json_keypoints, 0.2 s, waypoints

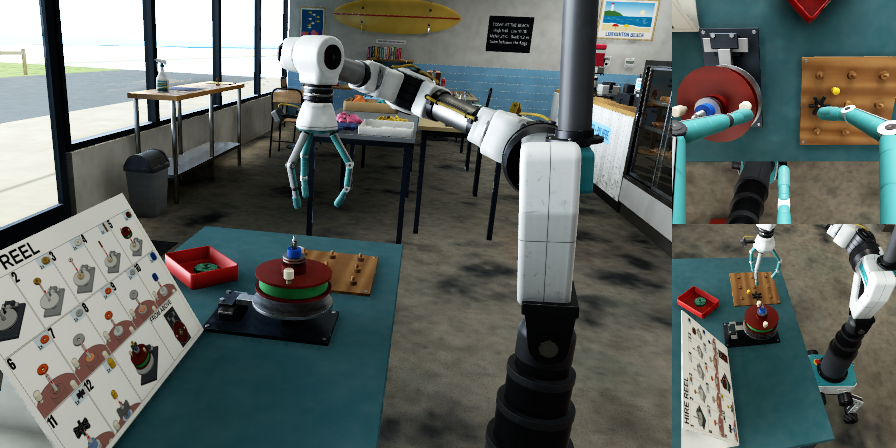R 493 -85 229, 1 0 -100, -36 -93 0, 87, tips 0 -48 199, 45 26 199, -43 25 199. Base. Camera 105 1030 540, 28 -92 -29, -95 -30 5
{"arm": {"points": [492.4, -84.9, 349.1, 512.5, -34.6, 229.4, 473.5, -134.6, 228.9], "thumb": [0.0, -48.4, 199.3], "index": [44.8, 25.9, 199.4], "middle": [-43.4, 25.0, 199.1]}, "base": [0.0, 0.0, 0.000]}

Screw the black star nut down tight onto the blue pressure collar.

{"arm": {"points": [495.3, -140.1, 314.2, 511.2, -100.2, 194.1, 479.7, -180.9, 194.4], "thumb": [0.0, -36.5, 199.3], "index": [34.9, 19.9, 199.5], "middle": [-32.9, 19.0, 199.1]}, "base": [-0.1, 0.0, 0.000]}
